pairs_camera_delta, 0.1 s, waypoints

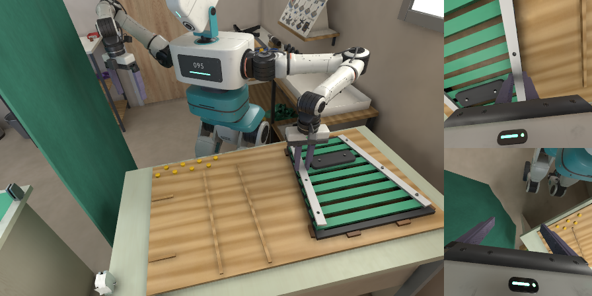R -380 -229 1050, 10 76 64, 87 25 -43, 128. L 288 66 901, 9 76 64, -100 8 5, 25. Base. Camera 724, -10 -76 -64

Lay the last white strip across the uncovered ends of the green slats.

R: position x=+0 y=+0 z=+0 | L: position x=+0 y=+3 z=+2 grip=-25 | base forward=+1 left=+0 turn_left=+0.0
